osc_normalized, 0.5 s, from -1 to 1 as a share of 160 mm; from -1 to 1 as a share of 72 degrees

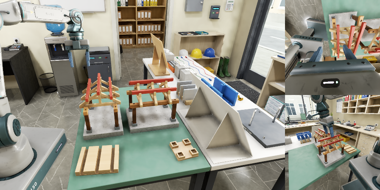R 226 398 326, 7 -23 -97, 97 26 0, 70. Base. Camera 606 -452 637, -6 87 -49, 100 7 0

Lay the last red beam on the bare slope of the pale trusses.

done
